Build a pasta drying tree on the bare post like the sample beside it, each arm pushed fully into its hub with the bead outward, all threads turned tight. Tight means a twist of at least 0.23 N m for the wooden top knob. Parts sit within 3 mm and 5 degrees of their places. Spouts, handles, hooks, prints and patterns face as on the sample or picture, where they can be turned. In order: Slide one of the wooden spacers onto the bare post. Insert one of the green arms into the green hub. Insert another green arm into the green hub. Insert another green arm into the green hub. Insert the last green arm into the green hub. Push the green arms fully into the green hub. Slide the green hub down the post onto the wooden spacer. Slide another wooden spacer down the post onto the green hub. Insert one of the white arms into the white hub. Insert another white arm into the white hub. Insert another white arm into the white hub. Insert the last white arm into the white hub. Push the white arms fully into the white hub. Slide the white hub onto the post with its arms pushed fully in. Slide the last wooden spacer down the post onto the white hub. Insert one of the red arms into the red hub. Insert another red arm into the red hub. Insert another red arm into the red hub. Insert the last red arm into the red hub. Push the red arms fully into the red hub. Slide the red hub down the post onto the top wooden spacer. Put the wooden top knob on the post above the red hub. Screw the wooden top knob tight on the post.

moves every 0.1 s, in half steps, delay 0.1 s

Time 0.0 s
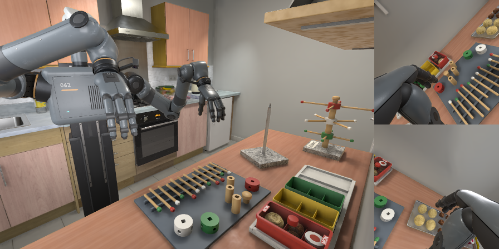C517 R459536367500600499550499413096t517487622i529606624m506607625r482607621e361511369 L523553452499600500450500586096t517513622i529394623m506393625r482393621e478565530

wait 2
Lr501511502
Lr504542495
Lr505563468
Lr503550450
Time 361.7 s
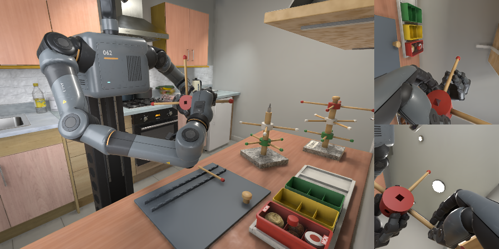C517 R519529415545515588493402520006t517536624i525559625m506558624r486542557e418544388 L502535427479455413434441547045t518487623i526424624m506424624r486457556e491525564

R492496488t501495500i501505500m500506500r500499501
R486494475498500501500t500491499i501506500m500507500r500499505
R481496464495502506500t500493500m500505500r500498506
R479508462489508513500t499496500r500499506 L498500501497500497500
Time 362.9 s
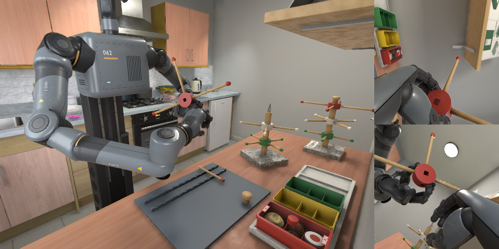C517 R514553409547556568529417547022t517528624i525566625m506566624r487540566e402543378 L501532427469447421419471551046t518486623i526424625m506424624r486457556e493530560

R519592551474512526500e504506507 L504484486483496470500
R522590554474512526500 L505488488483498470500
R522586556474512524500 L505492490486498473500
R522584556474512524500 L505496494490500480500
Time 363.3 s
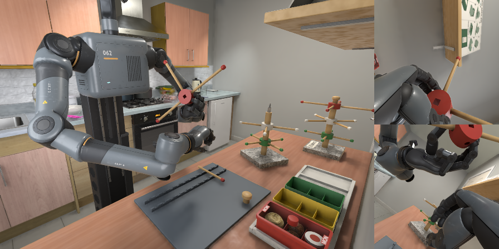C517 R518576421539577550550437559022t517528624i525566625m506566624r487540566e404545380 L501529424457445428414500551046t518486623i526424625m506424624r486457556e496535553

R522580554474510524500 L501498498494500487500
R519574551474510524500
R517568543474512524500 L500500500
R514560533473512522500 L500500500500500500500
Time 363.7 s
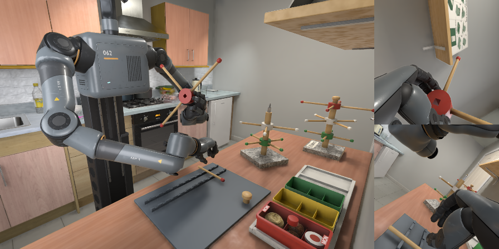C517 R522594432527592530565460565022t517528624i525566625m506566624r487540566e414541380 L501528424453446430414509551046t518486623i526424625m506424624r486457556e497535551

R511550524475510522500
R508536512482506516500
R504520505490504509500
R501508502495502506500
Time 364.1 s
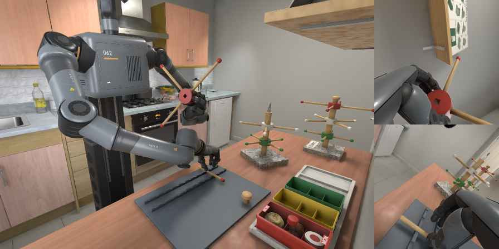C517 R524604435516598515573478565022t517528624i525566625m506566624r487540566e423535380 L502528424453446430414509551046t518486623i526424625m506424624r486457556e497535551

hold
R498500501500500500500
Lt504458487i499521495m499520493
Rt500503500i500496500m500498500
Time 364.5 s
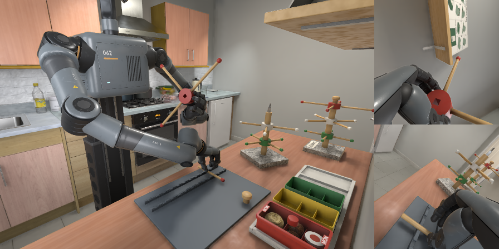C517 R524605435514598512574481565022t517528624i525566625m506566624r487540566e425534380 L501528424453446430414509551046t518486623i526424625m506424624r486457556e497535551

R500502500t500505499i500497499
R499506498t501516495i499491497m500493497r500500498
R499510498t500501500i500499500m500499500r500500501
R499510498499500498500t501508498i500495499m500496499r500500499
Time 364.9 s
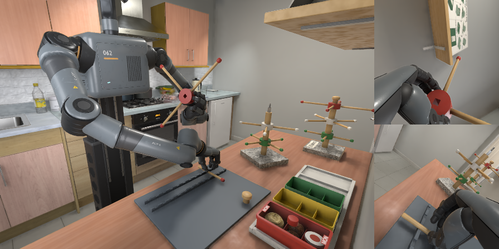C517 R524606435514598512574481565006t517538621i525559623m506561623r487540566e425534380 L502528424453446430414509551046t517486623i526424625m506424624r486457556e498535551

R500508500t500494502i500503501m500501501r500500501
R500506500t500503500i500499500m500498500r500500499
R500508500t499494502i500503501m500501501r500500501
R499508498m500501501
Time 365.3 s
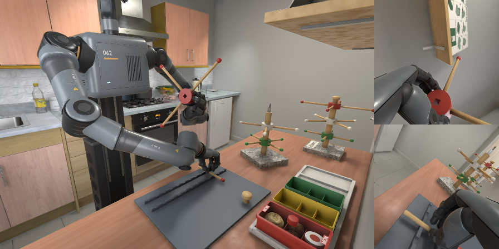C517 R524608435515598512574481565007t517536622i525560624m506560624r487540566e424536381 L502528424453446430414509551046t517486623i526424625m506424624r486457556e498535551

R498508501t500496501
R498508501
R500508500
R500506500
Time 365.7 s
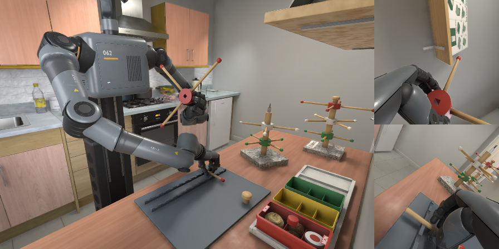C517 R524610435515598512574481565013t517532624i525561624m506562624r487540567e424537383 L502528424453446430414509551046t517486623i526424625m506424624r486457556e497535551

R500504500
R500504500
R500506500
R498508501
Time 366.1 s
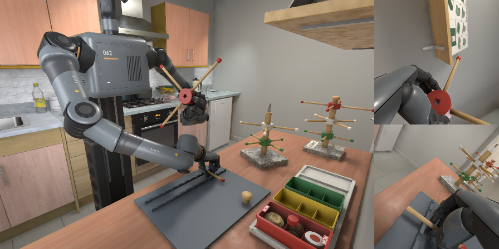C517 R524610435515598512574481565013t517532624i525561624m506562624r487540567e424537383 L502528424453446430414509551046t517486623i526424625m506424624r486457556e498535551

R500500500
Rt500499500
hold
hold
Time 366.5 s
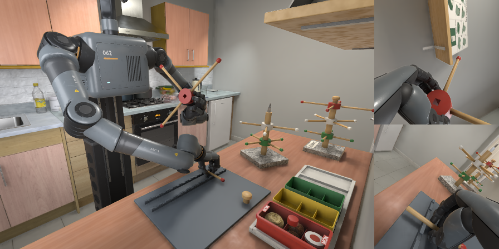C517 R524611435515598512574481565013t517532624i525561624m506562624r487540567e424537383 L502528424453446430414509551046t517486623i526424625m506424624r486457556e497535551

hold
hold
hold
R498498501
R498496501
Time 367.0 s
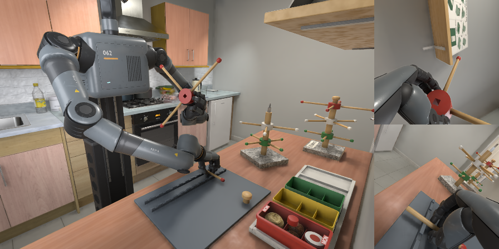C517 R524610435515598512574481565013t517532623i525561624m506562624r487540567e424537383 L502528424453446430414509551046t517486623i526424625m506424624r486457556e497535551

hold
hold
hold
Rt500504500i500496500m500495500
hold
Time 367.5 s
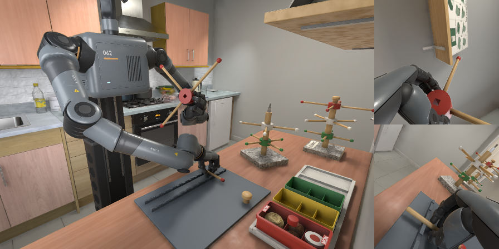C517 R524610435515598512574481565012t517533623i525561625m506561625r487540567e424537383 L502528424453446430414509551046t517486623i526424625m506424624r486457556e497535551

Rt500504500i500495500m500495500
Rt500504500i500499500m500501500
Rt501513495i499494497m500493496r500500499
Rt503527487i499486494m500486492r500500497
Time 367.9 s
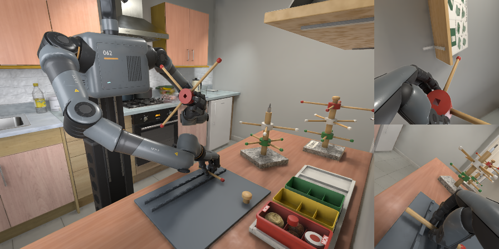C517 R524610435515598512574481565007t517536624i525558625m506559625r487540567e424537383 L502528424453446430414509551046t517486623i526424625m506424624r486457556e497535551

Rt506537480i498480491m500480489
Rt506535481r500500497
Rr500500497
Rr500500497
